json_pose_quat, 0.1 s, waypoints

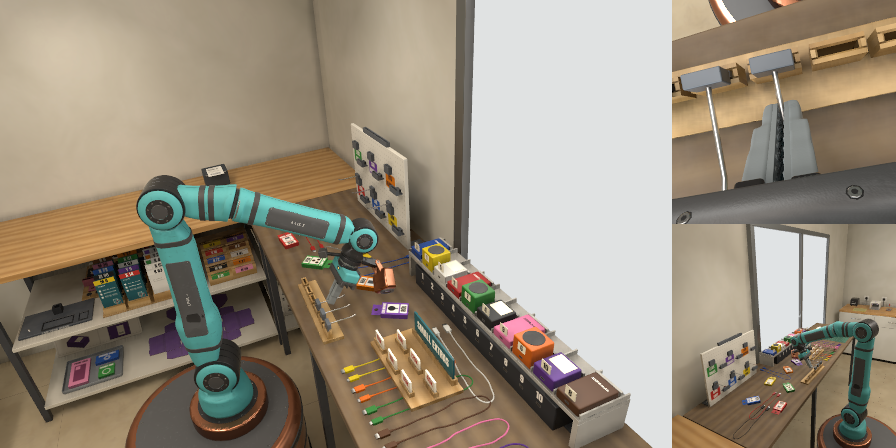R 433 -123 852, -51 4 -86, 7 100 0, 3. Camera 97 -1264 1759, 28 83 -48, 92 -37 -11
{"arm": {"position": [0.433, -0.123, 0.852], "rotation": [0.266, -0.035, -0.963, -0.010], "gripper": 0.003}}

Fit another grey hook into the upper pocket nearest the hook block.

{"arm": {"position": [0.433, -0.124, 0.881], "rotation": [0.264, -0.031, -0.964, -0.009], "gripper": 0.000}}
